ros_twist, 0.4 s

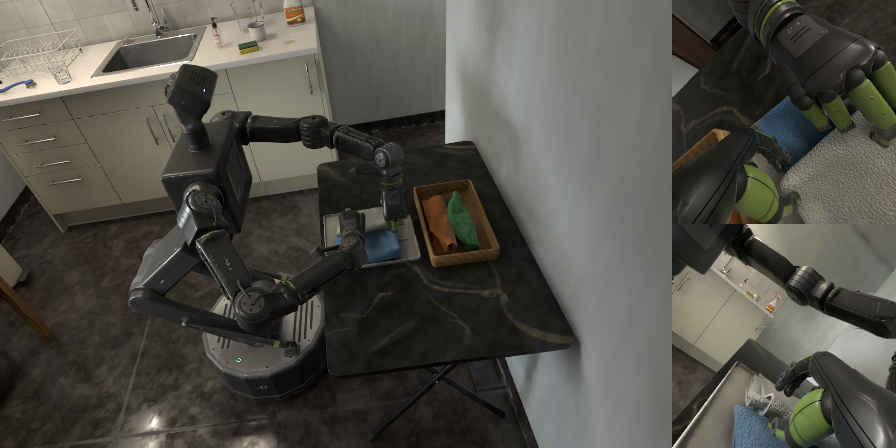R 419 -112 54, -2 59 -80, -3 80 59, 30, tips 15 25 124, 24 70 125, 7 70 125, -10 41 62, -21 39 57. L 548 -99 58, -2 39 -92, -4 92 39, 31, tips 15 -24 125, 23 -70 126, 7 -70 125, -10 -41 62, -22 -39 56. Base. Camera 525 -1177 1029, -10 74 -66, 99 0 -15

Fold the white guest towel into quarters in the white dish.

right_twist: {linear: {x: -0.002, y: -0.026, z: 0.019}, angular: {x: -0.09, y: 0.00, z: 0.01}}
right_gripper: {position: 0.035}
right_thumb: {thumb_x: -0.001, thumb_y: 0.004, thumb_z: -0.001}
right_index: {index_x: 0.000, index_y: 0.000, index_z: 0.000}
right_middle: {middle_x: -0.001, middle_y: -0.003, middle_z: 0.001}
right_ring: {ring_x: 0.000, ring_y: 0.001, ring_z: 0.004}
right_little: {little_x: -0.001, little_y: 0.001, little_z: 0.003}
left_twist: {linear: {x: -0.001, y: -0.023, z: 0.012}, angular: {x: 0.00, y: 0.00, z: 0.00}}
left_gripper: {position: 0.034}
left_thumb: {thumb_x: 0.001, thumb_y: -0.005, thumb_z: 0.000}
left_index: {index_x: 0.000, index_y: 0.005, index_z: 0.000}
left_middle: {middle_x: 0.001, middle_y: 0.003, middle_z: -0.002}
left_ring: {ring_x: 0.000, ring_y: -0.001, ring_z: 0.004}
left_little: {little_x: 0.002, little_y: 0.000, little_z: 0.003}
cmd_vel: {linear: {x: 0.000, y: 0.000}, angular: {z: 0.000}}
